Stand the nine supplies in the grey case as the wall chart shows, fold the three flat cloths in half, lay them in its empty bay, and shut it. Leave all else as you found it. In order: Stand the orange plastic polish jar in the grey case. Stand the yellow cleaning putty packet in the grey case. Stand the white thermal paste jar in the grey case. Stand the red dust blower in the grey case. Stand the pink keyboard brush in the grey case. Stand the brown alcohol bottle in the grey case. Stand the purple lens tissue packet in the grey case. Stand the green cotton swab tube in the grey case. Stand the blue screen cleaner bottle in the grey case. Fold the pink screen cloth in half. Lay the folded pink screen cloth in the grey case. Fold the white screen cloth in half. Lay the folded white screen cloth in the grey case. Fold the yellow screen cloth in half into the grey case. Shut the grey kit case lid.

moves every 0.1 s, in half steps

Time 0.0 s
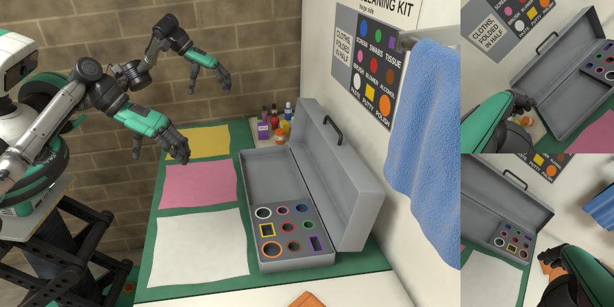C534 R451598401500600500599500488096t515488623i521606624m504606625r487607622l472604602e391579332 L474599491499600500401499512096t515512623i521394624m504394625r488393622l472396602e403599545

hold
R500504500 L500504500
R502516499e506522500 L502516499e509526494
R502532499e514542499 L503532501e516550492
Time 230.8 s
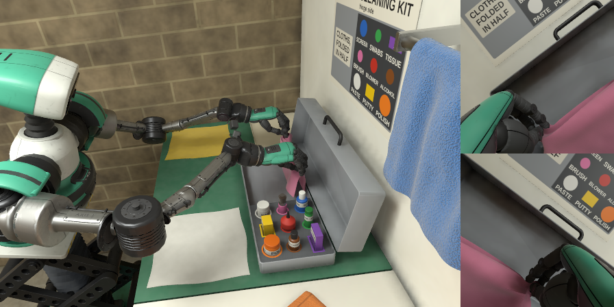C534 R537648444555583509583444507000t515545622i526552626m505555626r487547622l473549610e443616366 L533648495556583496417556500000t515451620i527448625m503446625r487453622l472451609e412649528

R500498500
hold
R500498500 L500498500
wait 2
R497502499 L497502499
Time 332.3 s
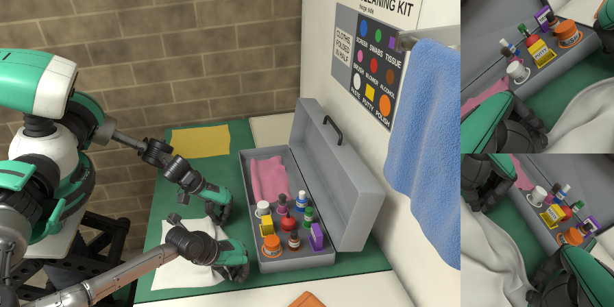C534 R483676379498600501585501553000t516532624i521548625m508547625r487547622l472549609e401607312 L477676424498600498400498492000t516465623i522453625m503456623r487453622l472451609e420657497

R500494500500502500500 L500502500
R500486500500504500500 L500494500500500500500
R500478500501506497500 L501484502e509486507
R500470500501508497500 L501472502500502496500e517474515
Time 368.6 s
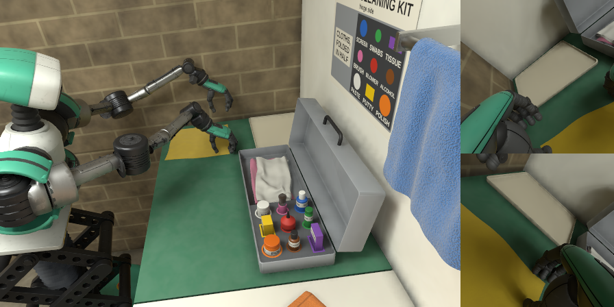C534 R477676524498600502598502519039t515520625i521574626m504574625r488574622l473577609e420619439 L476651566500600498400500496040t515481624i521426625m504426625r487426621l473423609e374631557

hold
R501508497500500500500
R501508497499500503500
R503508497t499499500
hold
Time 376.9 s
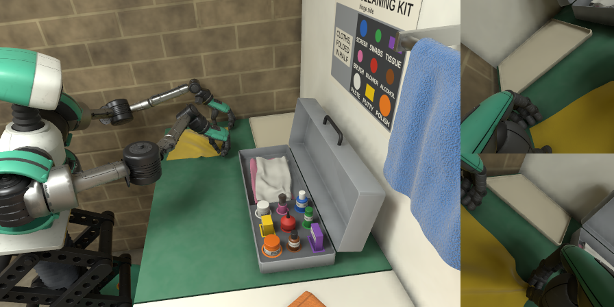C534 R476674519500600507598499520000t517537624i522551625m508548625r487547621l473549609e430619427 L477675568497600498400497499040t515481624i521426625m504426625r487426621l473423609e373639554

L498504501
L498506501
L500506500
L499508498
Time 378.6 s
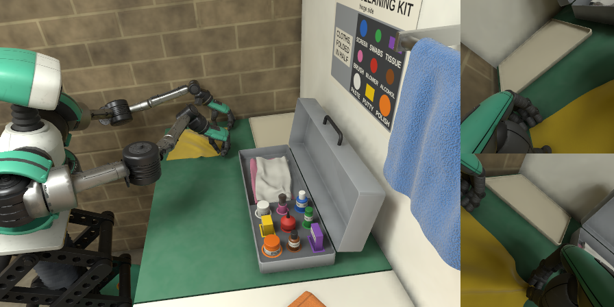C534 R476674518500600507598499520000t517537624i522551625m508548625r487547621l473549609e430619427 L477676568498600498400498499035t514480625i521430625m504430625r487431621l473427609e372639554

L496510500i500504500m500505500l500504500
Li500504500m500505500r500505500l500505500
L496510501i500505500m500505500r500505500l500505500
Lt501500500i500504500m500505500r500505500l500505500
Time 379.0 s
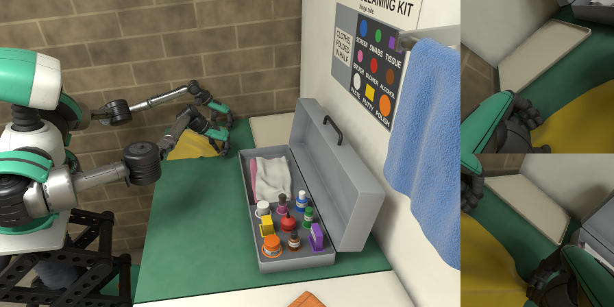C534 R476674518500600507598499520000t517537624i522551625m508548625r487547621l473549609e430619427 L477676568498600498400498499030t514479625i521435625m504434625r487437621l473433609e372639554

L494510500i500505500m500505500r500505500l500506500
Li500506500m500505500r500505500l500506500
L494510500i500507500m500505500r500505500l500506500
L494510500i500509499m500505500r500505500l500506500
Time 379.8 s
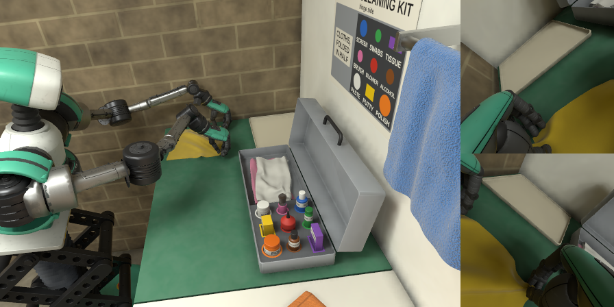C534 R476674518500600507598499520000t517537624i522551625m508548625r487547621l473549609e430619427 L476676568499600498400499498019t515479625i521443627m504446626r487450622l472449610e371640555

Lt500495499i500505498m500502499
Lt501482496i499508497m500505497r500502500
L494510502t502471492i499514495m501508496
L494508502t504467487i498517492m501511495
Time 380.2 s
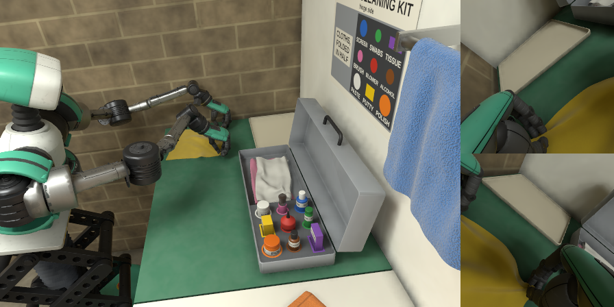C534 R476674518500600507598499520000t517537624i522551625m508548625r487547621l473549609e430619427 L476676568498600498400498499001t516467622i521452624m504449624r488453622l472451610e371640555

Li498515493
Lt503473488i497517492m500507497
Lm500507497
Lt503472487i497518491m501508497
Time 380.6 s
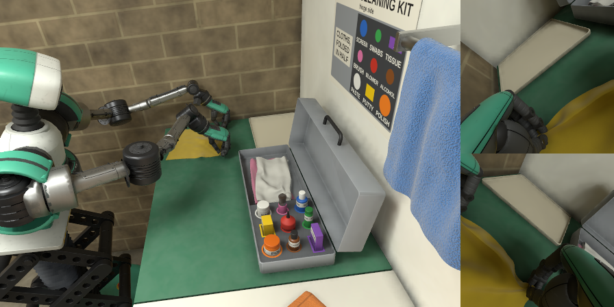C534 R476674518500600507598499520000t517537624i522551625m508548625r487547621l473549609e430619427 L476676568498600498400498499000t516465623i521452625m504455623r488453622l472451610e371639555

Lt503471487i497519491
Lm501507497
R500496500 L496506500t503470487m500508496
R500492500 L496502500t503469486
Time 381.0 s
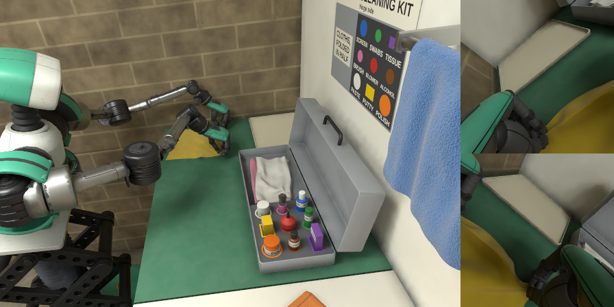C534 R476674518500600507598499520000t517537624i522551625m508548625r487547621l473549609e430619427 L476676568498600498400498499000t516465623i521453625m505455624r488453622l472451610e371639555

R500486500500502500500 L496494500500500500500
R499482498 L495486498t503469486
R498478494499500498500 L494476496500500496500
R499474492500500496500 L495470493t503469486
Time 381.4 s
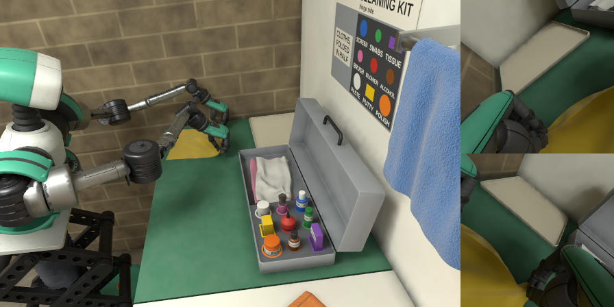C534 R476670518500600506598499519000t517537624i522551625m508548625r487547621l473549609e431618427 L475673568499600498400499499000t516464623i521452625m504456624r488453622l472451610e370639556

R499472492500500494500 L495470493500500494500
R499474492500500494500 L495470493500500494500
R498476490500500494500 L494472491500500494500t503469485
R498474490500500494500 L496470491500500494500
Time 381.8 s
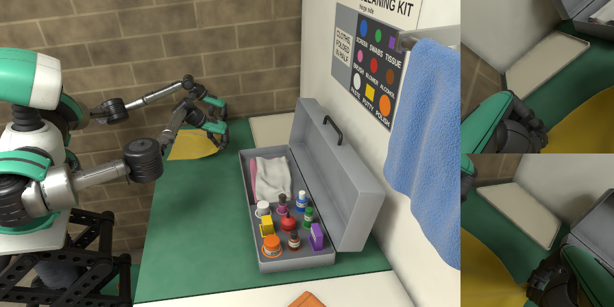C534 R476665516505600507598494519000t517537624i522551625m508548625r487547621l473549609e433615424 L474667566503600498400503499000t517464623i522452625m504456624r488453622l472451610e367638557

R498474490 L496470491499500492500
R501474491500502496500 L496472491499502492500
R499474492500502494500 L496472489500502494500
R497474493500500494500 L496472491500500494500
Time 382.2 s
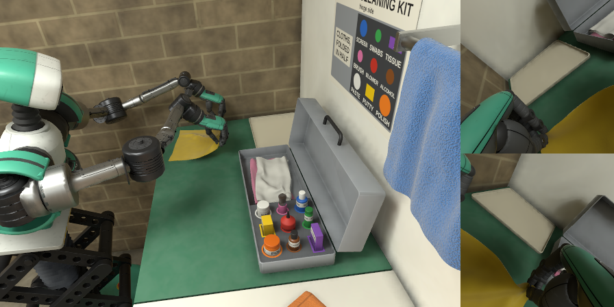C534 R476660515508599507598491518000t517537624i522551625m508548625r487547621l473549609e434612422 L474662564508600497400508499000t517464623i522452625m504456624r488453622l472451610e365638558

R499478492498500494500 L497474493500500494500
R500480494500500496500 L497478493500500496500
R500486494 L498484494500500496500
R500490496499500498500 L499488496
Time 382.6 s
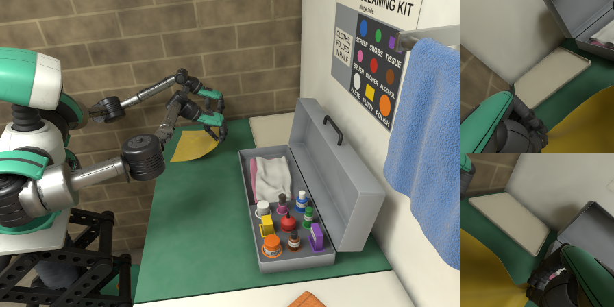C534 R476655513512599507597487518000t517537624i522551625m508548625r487547621l473549609e435610420 L473657563513599498401513499000t517464623i522452625m504456624r488453622l472451610e363637559

hold
hold
L498500501
hold
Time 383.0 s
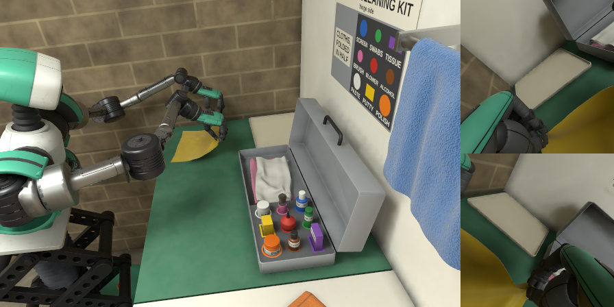C534 R476655513513599506597487518000t517537624i522551625m508548625r487547621l473549609e435610420 L473656562513599498401513499000t517464623i522452625m504456624r488453622l472451610e363637559

hold
hold
hold
hold
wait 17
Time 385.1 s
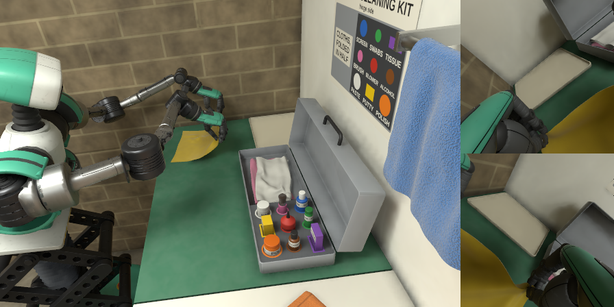C534 R476655513512599506597487518000t517537624i522551625m508548625r487547621l473549609e435610420 L473656562513599498401513499000t517464623i522452625m504456624r488453622l472451610e363637559

hold
hold
Rt502531485
hold
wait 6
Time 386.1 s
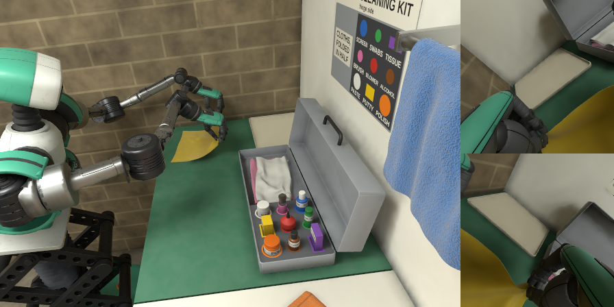C534 R476655513512599506597487518000t517537624i522551625m508548625r487547621l473549609e435610420 L473656562513599498401513499000t517464623i522452625m504456624r488453622l472451610e363637559

hold
hold
hold
hold
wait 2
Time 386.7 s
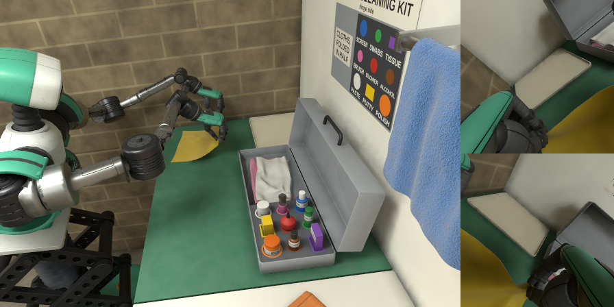C534 R476655513512599506597487518000t517537624i522551625m508548625r487547621l473549609e435610420 L473656562513599498401513499000t517464623i522452625m504456624r488453622l472451610e363637559

hold
hold
hold
hold
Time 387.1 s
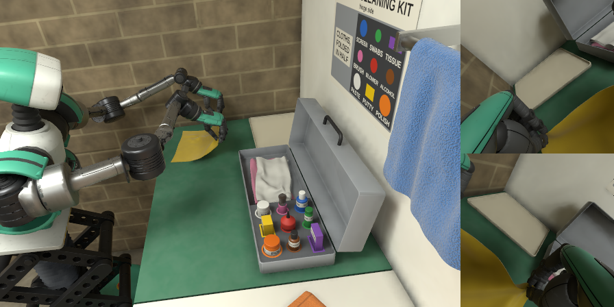C534 R476655513512599506597487518000t517537624i522551625m508548625r487547621l473549609e435610420 L473656562513599498401513499000t517464623i522452625m504456624r488453622l472451610e363637559

hold
hold
hold
hold
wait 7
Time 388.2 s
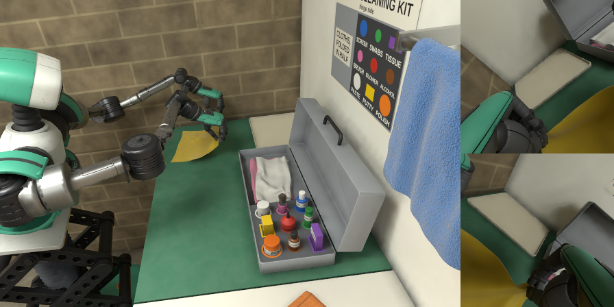C534 R476655513512599506597487518000t517537624i522551625m508548625r487547621l473549609e435610420 L473656562513599498401513499000t517464623i522452625m504456624r488453622l472451610e363637559

hold
hold
hold
hold
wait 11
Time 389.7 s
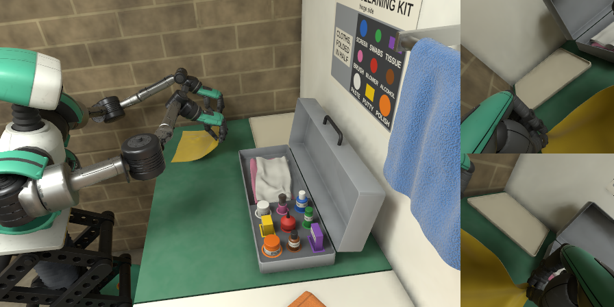C534 R476655513512599506597487518000t517537624i522551625m508548625r487547621l473549609e435610420 L473656562513599498401513499000t517464623i522452625m504456624r488453622l472451610e363637559

hold
hold
hold
hold
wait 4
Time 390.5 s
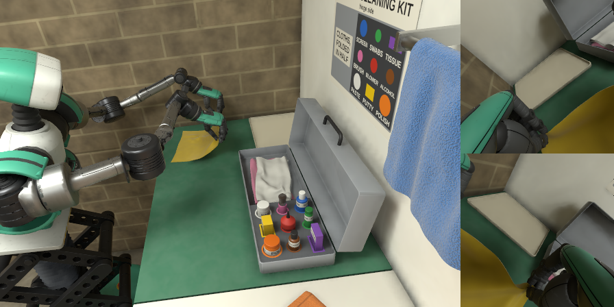C534 R476655513512599506597487518000t517537624i522551625m508548625r487547621l473549609e435610420 L473656562513599498401513499000t517464623i522452625m504456624r488453622l472451610e363637559

R499490496501500497500 L499492498499500498500
R500482494 L500482496501502497500
R501472491500500496500 L501472491500502496500
R502466488499500496500 L500464489500502496500
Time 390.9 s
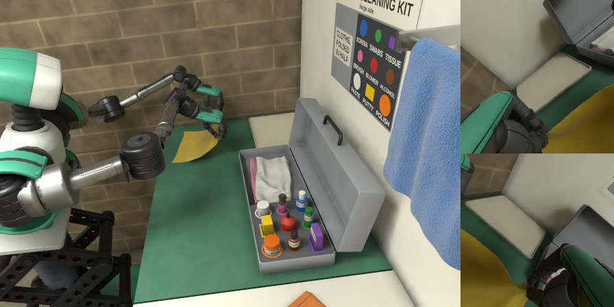C534 R476651512515599506597484518000t517537624i522551625m508548625r487547621l473549609e435608419 L473652561515599497401515500000t517464623i522452625m504456624r488453622l472451610e363637559

R503456486500502494500 L499456487502500493500
R502450484500502494500 L500448485502500493500
R503446481499500492500e506482483 L502446482502502493500
R503448481497500493500 L502446482502502493500
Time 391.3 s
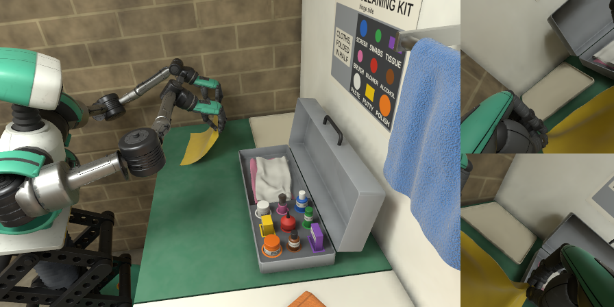C534 R477641508520598505596480518000t517537624i522551625m508548625r487547621l473549609e436604416 L474642558520598499402520501000t517464623i522452625m504456624r488453622l472451610e364635560

R505450481499502492500 L503448481502502493500
R506450478500502494500 L505450479502502493500
R508452476500500494500 L506452476500502494500
R509454473499500492500 L507452474499500492500
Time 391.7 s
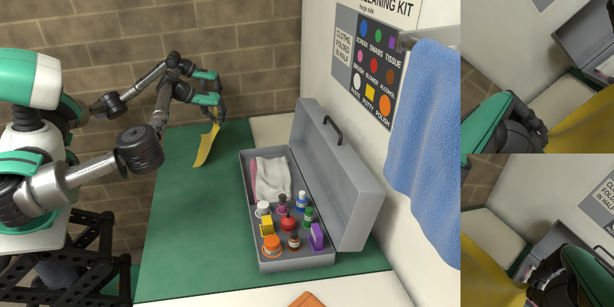C534 R479631504525597505595475517000t517537624i522551625m508548625r487547621l473549609e437600412 L475632554525597499403525502000t516464623i522452625m504456624r488453622l472451610e366633560

R512456470499500492500 L509454473501500491500
R511458468500500494500 L510456470502500493500
R513458467502500493500 L512456470502500493500
R514458464502500493500 L513458467499500492500
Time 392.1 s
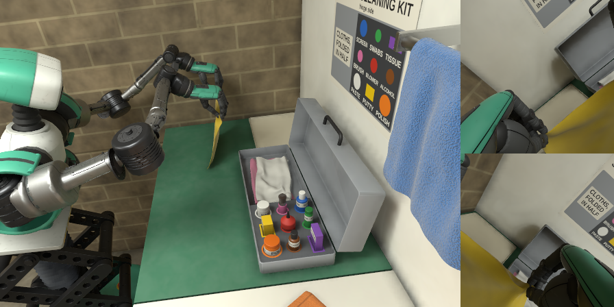C534 R482622497530595505594469517000t517537624i522551625m508548625r487547621l473549609e438596406 L477623548530595500405530502000t516464623i522452625m504456624r488453622l472451610e370631559

R514460464502500493500 L512458465499500492500
R512460465500500494500 L513458467502500493500
R514462464499500492500 L513458467502500493500e521484494
R516462464499500492500 L515460466502500493500
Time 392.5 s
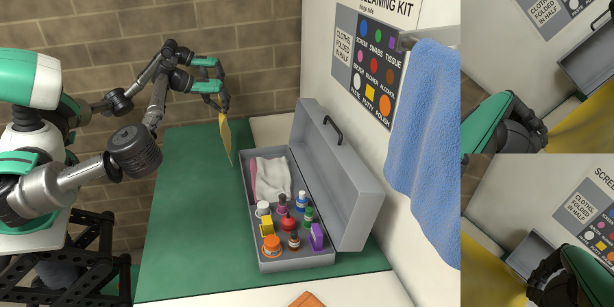C534 R485614490535593505592464517000t517537624i522551625m508548625r487547621l473549609e439592399 L480614541535594500406535502000t516464623i522452625m504456624r488453622l472451610e375629557

R518466465502500493500 L516464466501500491500
R522468463502500493500 L518468463499500492500
R526472462 L520470464500500494500
R527476459500500496500 L524472463500500496500
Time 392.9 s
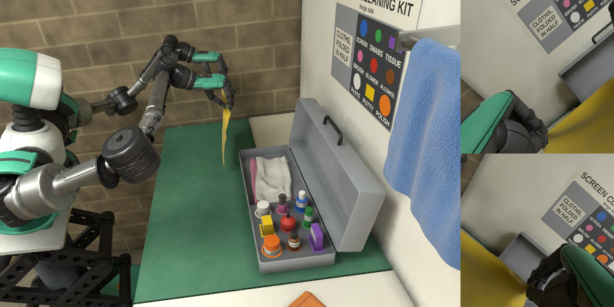C534 R490608482539592506590461517000t517537624i522551625m508548625r487547621l473549609e439590392 L485607534539592500408539502000t516464623i522452625m504456624r488453622l472451610e380627554

R527480459500500496500 L528476461500500496500
R529484460500500496500 L529480460500500496500
R533486459 L529482460500500496500
R535488458500500496500 L531484460500500496500
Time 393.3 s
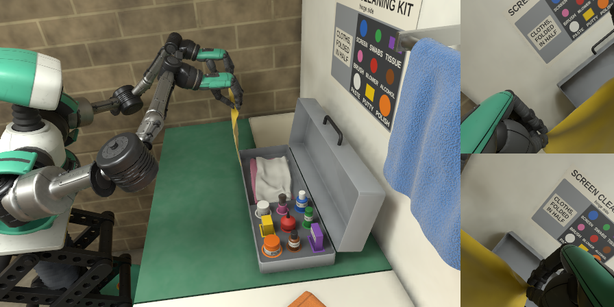C534 R496605474541591506589458517000t517537624i522551625m508548625r487547621l473549609e439590385 L491604525542591500409542502000t516464623i522452625m504456624r488453622l472451610e387624550

R534486456 L533486459500500496500
R532486457500500496500 L533486459500500496500
R533486459 L533486459500500496500
R533488459499502496500 L533486459500500496500
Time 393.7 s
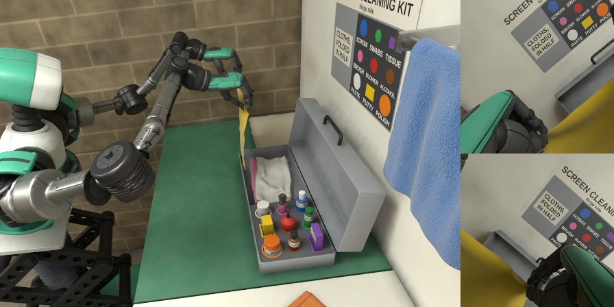C534 R503602465544590506588456517000t517537624i522551625m508548625r487547621l473549609e439591378 L498601517544590500410544503000t516464623i522452625m504456624r488453622l472451610e394622544

R536488460500502496500 L534488461500500496500
R537490462500500496500 L535488463
R539492463 L535490464500500496500
R541494467500500496500 L538490466500500496500
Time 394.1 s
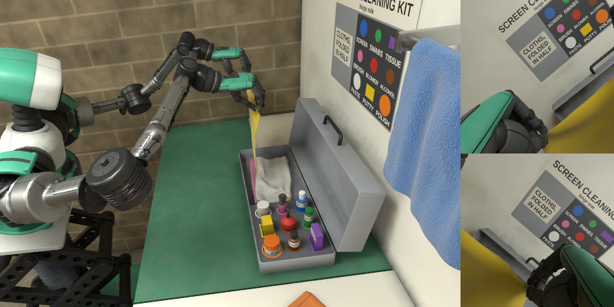C534 R510600458546589506587454517000t517537624i522551625m508548625r487547621l473549609e438592373 L505599510546589500411546503000t516464623i522452625m504456624r488453622l472451610e400619537

R542496470 L539494469500500496500
R544500474 L542496470
R547500477499500498500 L544500474
R549502478i497482492 L546500475500500496500
